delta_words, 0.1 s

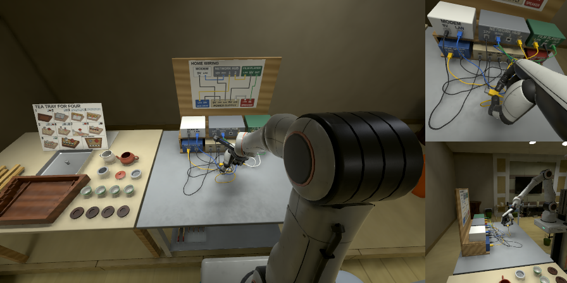R 55 674 553, -37 92 -9, 33 22 92, 2, tips 25 50 154, 26 82 156, 9 64 89, -14 61 79, -31 60 72. Base. Head -2 42. Camera 794, 0 67 74, 100 0 0

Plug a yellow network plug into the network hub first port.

R right 29 up 3 away 21 tipnear 1 cw 9 tipright 1 close 2t501507498i501493497m500500500r499500500l501500500 B500500500
